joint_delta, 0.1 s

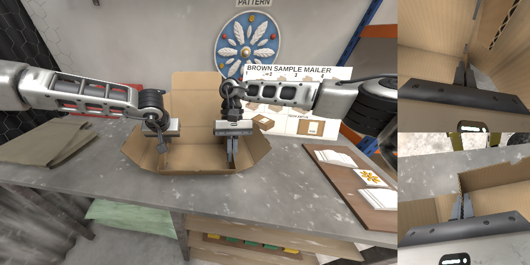R joints 97 22 -103 76 -58 101 -128, 413 -104 58, -50 -2 -86, -3 100 -1, 3. L joints 111 31 -118 106 -104 62 -101, 512 117 49, 45 0 -89, -1 100 0, 2. Torso joints 308. Base. Head 0 37. Camera 124 0 376, 80 0 -60, 0 -100 0

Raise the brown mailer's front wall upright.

R506526489567403394527497 L493496499492513499491498 T498 B500500500
